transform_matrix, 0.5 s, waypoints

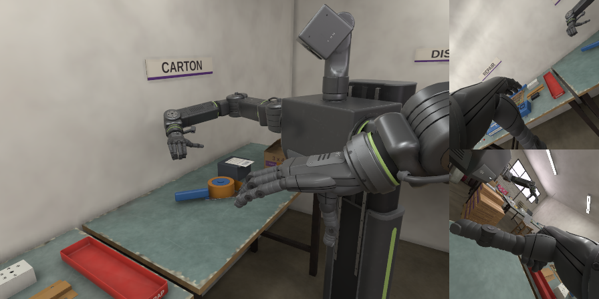R 383 -358 188, 8 42 -90, 15 89 43, 24, tips 96 -9 46, 16 26 80, 4 29 80, -8 28 82, -19 38 85. L 439 313 330, 22 -27 -94, -60 72 -35, 81, tips 12 19 99, 18 -97 100, 3 -97 101, -10 -98 97, -24 -95 80. Base. Camera 641 583 531, -39 -87 -30, -91 42 -4
right matrix: -0.985 0.153 0.077 0.383 0.171 0.891 0.420 -0.358 -0.004 0.427 -0.904 0.188; gripper: 0.024; thumb: 0.096 -0.009 0.046; index: 0.016 0.026 0.080; middle: 0.004 0.029 0.080; ring: -0.008 0.028 0.082; little: -0.019 0.038 0.085
left matrix: -0.767 -0.602 0.222 0.439 -0.642 0.719 -0.267 0.313 0.001 -0.347 -0.938 0.330; gripper: 0.081; thumb: 0.012 0.019 0.099; index: 0.018 -0.097 0.100; middle: 0.003 -0.097 0.101; ring: -0.010 -0.098 0.097; little: -0.024 -0.095 0.080
base: 0.000 0.000 0.000

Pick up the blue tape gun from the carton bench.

right matrix: -0.986 0.151 0.076 0.381 0.169 0.893 0.417 -0.368 -0.005 0.424 -0.906 -0.005; index: 0.016 0.026 0.081; little: -0.018 0.038 0.085
left matrix: -0.767 -0.602 0.222 0.439 -0.642 0.720 -0.265 0.313 -0.001 -0.346 -0.938 0.330; index: 0.017 -0.097 0.100; ring: -0.011 -0.098 0.098
